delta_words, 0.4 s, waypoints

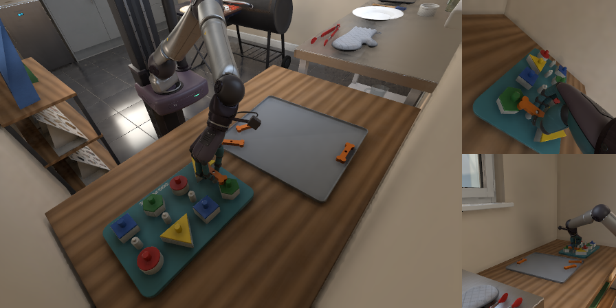R -88 504 413, 0 100 0, -66 0 -75, 11, tips 15 33 124, 24 59 124, 7 58 124, -10 43 56, -22 42 51. Base. Camera 564, -5 72 69, 100 7 0

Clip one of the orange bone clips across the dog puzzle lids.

R right 1 up 7 away 1 tipaway 0 open 7t500495500i500505500m500505500r500499500l501500500 B500500500
